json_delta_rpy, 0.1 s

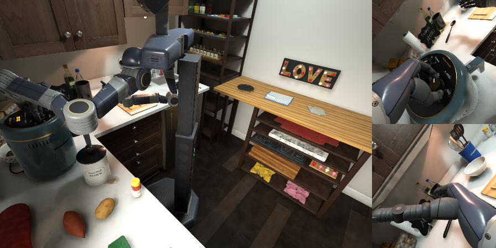R 524 -124 239, 97 23 1, 23 -97 0, 96, tips 104 -19 73, 21 106 124, 4 106 125, -12 107 122, -28 104 102. L 501 373 328, 0 -1 -100, -64 76 -1, 29, tips 19 -24 124, 23 -69 125, 6 -68 125, -10 -43 56, -22 -42 51. Base. Camera -281 955 818, 15 -81 -56, -98 -21 5

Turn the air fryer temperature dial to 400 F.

{"left": {"position": {"x": -0.5, "y": 0.0, "z": 0.1}, "rotation": {"roll": 0.1, "pitch": -0.1, "yaw": 0.0}, "grip": 0.16}}
